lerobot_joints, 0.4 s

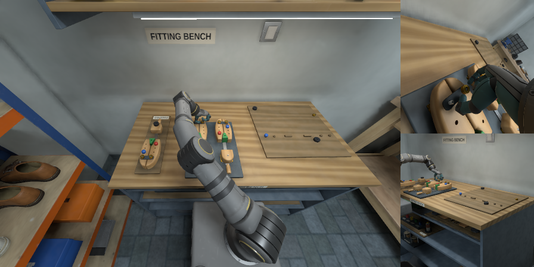R joints -51 64 -55 55 11 76 87, 583 146 60, 0 0 -100, 32 -95 0, 18, tips 13 18 90, 14 61 91, 5 37 59. Torso joints 474. Base. Head 0 49. Camera 18 160 623, 65 0 -76, 0 -100 0
{"j1.pos": -51.1, "j2.pos": 63.5, "j3.pos": -55.3, "j4.pos": 54.7, "j5.pos": 10.8, "j6.pos": 76.4, "j7.pos": 87.0, "grip.pos": 23, "thumb_x.pos": 13.3, "thumb_y.pos": 18.1, "thumb_z.pos": 90.1, "index_x.pos": 13.8, "index_y.pos": 60.6, "index_z.pos": 91.5, "middle_x.pos": 5.3, "middle_y.pos": 37.2, "middle_z.pos": 58.8, "t1.pos": 474.3, "forward.pos": 0.0, "left.pos": 0.0, "turn_left.pos": 0.0, "pan.pos": 0.1, "tilt.pos": 49.4}

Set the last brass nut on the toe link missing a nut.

{"j1.pos": -51.0, "j2.pos": 63.1, "j3.pos": -55.4, "j4.pos": 54.3, "j5.pos": 10.6, "j6.pos": 77.0, "j7.pos": 86.8, "grip.pos": 23, "thumb_x.pos": 13.1, "thumb_y.pos": 18.5, "thumb_z.pos": 90.5, "index_x.pos": 13.8, "index_y.pos": 61.5, "index_z.pos": 91.5, "middle_x.pos": 5.3, "middle_y.pos": 36.9, "middle_z.pos": 61.7, "t1.pos": 474.3, "forward.pos": 0.0, "left.pos": -0.1, "turn_left.pos": 0.0, "pan.pos": 0.0, "tilt.pos": 49.4}
